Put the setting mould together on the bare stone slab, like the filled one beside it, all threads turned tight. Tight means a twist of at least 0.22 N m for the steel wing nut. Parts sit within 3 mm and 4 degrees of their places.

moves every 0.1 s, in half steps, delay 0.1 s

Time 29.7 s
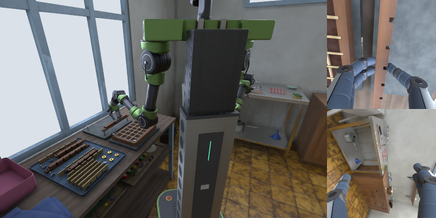C523 R681602591560528575518404522126t500425646i512574647m488574647e607621499 L401654555502600499411502546018t500518645i512482646m488482646e474619487

L501508498
L501518498
L501520498
L499516497
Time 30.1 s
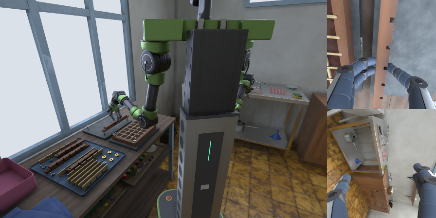C523 R681602591560528575518404522126t500425646i512574647m488574647e607621499 L401657555502600499411502546018t500518645i512483646m488482646e474619487

L498510499
L499508497
L501504498
hold
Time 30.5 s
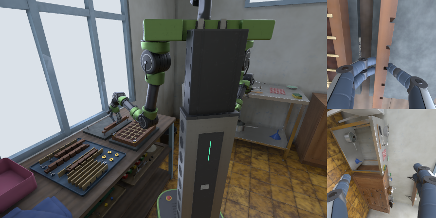C523 R681602591560528575518404522126t500425646i512574647m488574647e607621499 L401658555502600499411502546018t500518645i512483646m488482646e474619487

hold
hold
L501510498
L501522498
L502530496499500502500
